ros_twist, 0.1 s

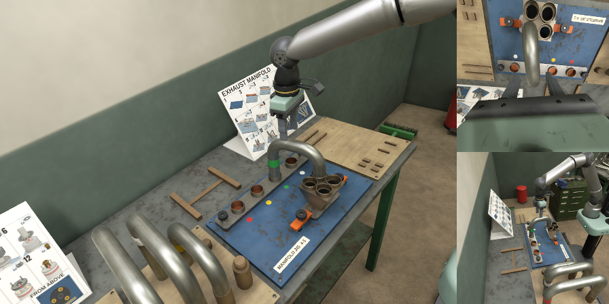R 578 127 225, 0 0 -100, -20 98 0, 53. Base. Camera 133 662 675, 67 -47 -58, -66 -74 -16

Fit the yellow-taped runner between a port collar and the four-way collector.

twist: {linear: {x: 0.000, y: 0.000, z: 0.000}, angular: {x: 0.00, y: 0.00, z: 0.00}}
gripper: {position: 0.053}
cmd_vel: {linear: {x: 0.000, y: 0.015}, angular: {z: 0.00}}
